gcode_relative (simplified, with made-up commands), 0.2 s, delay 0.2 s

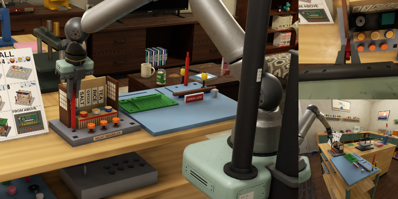R 491 386 155, 18 1 -98, 7 -100 0, 11. Base. Camera -898 950 701, 80 -49 -35, -51 -86 4

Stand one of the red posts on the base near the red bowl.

G91 G1 X-1.4 Y0.1 Z-5.7 A0.0 B0.0 C0.0 S0.3
